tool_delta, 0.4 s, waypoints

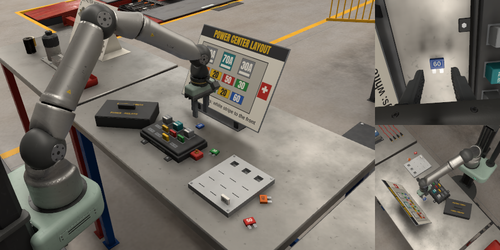R 13 694 1164, -2 100 1, -76 -1 -65, 41. Base. Camera 767, -3 54 84, 100 5 0

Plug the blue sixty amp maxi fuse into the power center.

R520499505500429499500
